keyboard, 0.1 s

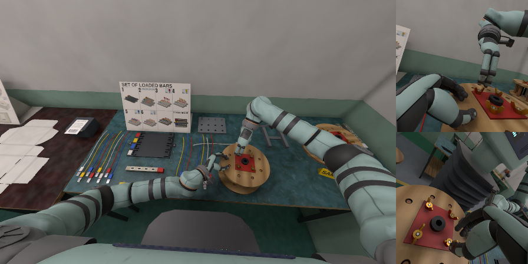R 191 509 323, 0 100 0, -60 0 -80, 20, tips 12 23 104, 20 56 105, 5 56 105. L 128 545 280, 89 44 8, 0 18 -98, 25, tips 17 -23 104, 20 -60 105, 8 -61 105. Base. Head 3 49. Camera 662, 0 76 65, 100 0 0

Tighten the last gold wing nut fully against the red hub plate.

R> f2 q2 L> z3
